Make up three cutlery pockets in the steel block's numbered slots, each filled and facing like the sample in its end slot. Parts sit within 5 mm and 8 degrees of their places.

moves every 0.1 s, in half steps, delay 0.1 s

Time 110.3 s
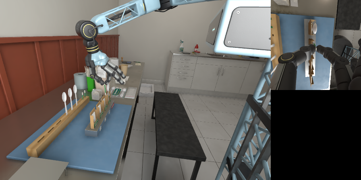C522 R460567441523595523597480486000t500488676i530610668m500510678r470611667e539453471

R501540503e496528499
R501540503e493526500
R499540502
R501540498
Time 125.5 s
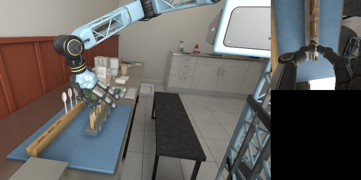C522 R456581401522595523597481486000t500487676i530613667m500510678r470610668e515466459

hold
hold
hold
hold
R500498500t500502499m500497499
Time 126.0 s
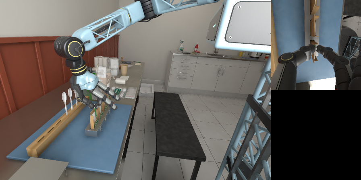C522 R456581401521595523597481486000t500487676i530613667m500510678r470610668e515466459

R500496500t500501500m500499500
Rt500499500m500501500
hold
Rt500498500m500501500
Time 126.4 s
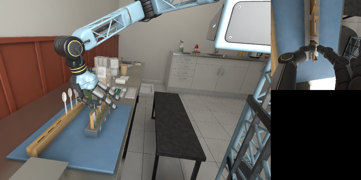C522 R456581401521595523597481486002t500487677i530613667m500511679r470610668e515466459

Rm500501500
Rt500495500i500501499m500505500r500501499
R499496502t500492499i500506495m500508499r500507495
R492476504t500492499i500509493m500508499r500511492
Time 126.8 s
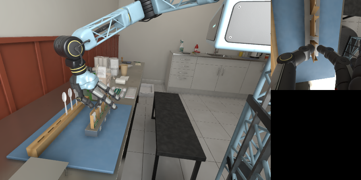C522 R456581401521595523597481486010t500482676i530614666m500515679r470612667e515465459

R483456510i500509493r500511492
R459444528503500502500i500506495r500507494
R435444542505500503500i500503497r500504496e484464491
R413448557507500505500r500502498e479472488
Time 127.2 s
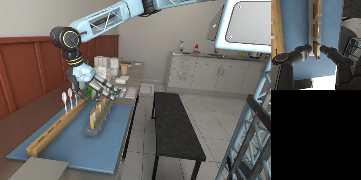C522 R448570406520595525598483486020t500477676i530623659m500520678r470621660e514458459

R404454563507500505500i500503497r500503497e474476482
R398460568508498503500r500503497e464480475
R399472566507498505500r500505496e460492473
R406490559508500506500e463498472
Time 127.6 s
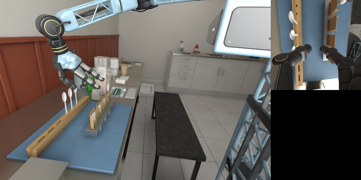C522 R427562419518594529598485486020t500477676i530622659m500521678r470620661e507454454

R423516552r500505496e465516473
R451536532505498503500r500504496e474526482
R474546516r500502498e485528487
R497556505
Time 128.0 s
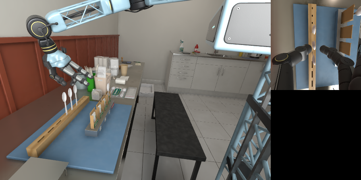C522 R416568426517593532598487486020t500477676i530622659m500521678r470625657e501459450

R500552500
R501554498
R501546498
R501528498
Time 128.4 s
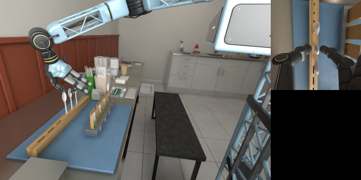C522 R415578427516593532598488486020t500477676i530622659m500521678r470625657e500465448

hold
hold
hold
R496498502502500501500t500503500i500503498m500497500
R493498503t500504500m500495500
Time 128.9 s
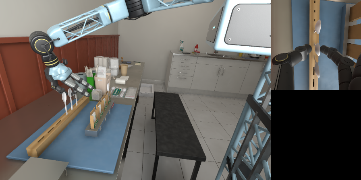C522 R415580426516593532598488486020t500477676i530622659m500520678r470625657e500465448

R494498501t500504500
R498500499t500504500m500495500
Rt500504500m500495500
Rt500504500m500495500
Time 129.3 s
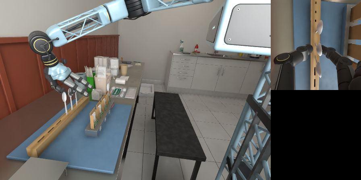C522 R415579427516593533598489486010t500481676i530624657m500515678r470625657e499465447

Rt500504500m500495500
Rt500504500m500499500
Rt500504500
Rt500504500
